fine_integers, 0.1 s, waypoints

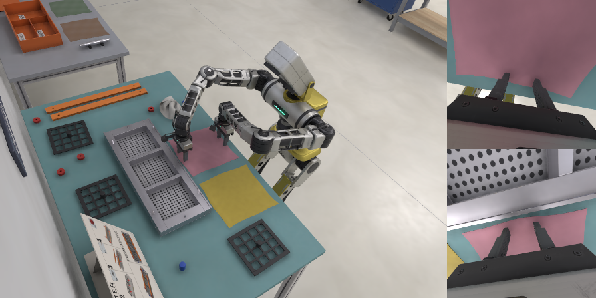R 549 -138 19, -1 0 -100, 1 -100 0, 50. L 323 -135 18, 0 0 -100, 1 -100 0, 50. Base. Camera 1080 845 1267, -43 -54 -73, -84 54 9
54911,-13763,1894,-31406,-115,138,4998,32254,-13469,1803,31407,153,48,5000,0,0,0

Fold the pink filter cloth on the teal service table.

54913,-13760,1679,-31409,-118,-54,4998,32255,-13470,1582,31416,0,4,5000,-1,1,-3
